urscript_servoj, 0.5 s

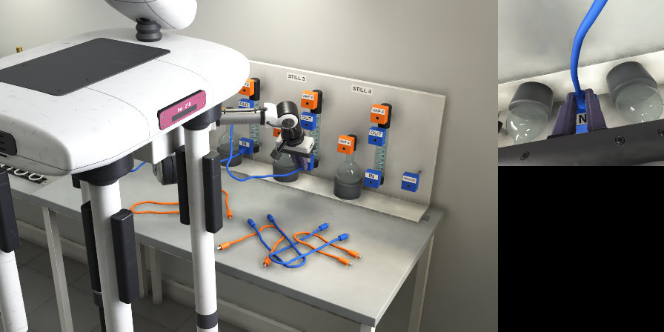R joints -49 82 91 105 -62 -75 -59, 822 -41 108, 43 -4 -90, 1 100 -4, 14. Torso joints 677. Base. Camera -819 -816 999, 77 46 -44, 51 -86 1
servoj([-0.8583, 1.4365, 1.5963, 1.8379, -1.0860, -1.3101, -1.0248])
rq_move(223)
set_torso([0.677])
set_base([0.000, 0.000, 0.0000])

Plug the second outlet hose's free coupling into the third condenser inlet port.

servoj([-0.8439, 1.4444, 1.6074, 1.8382, -1.0420, -1.3172, -1.0393])
rq_move(255)
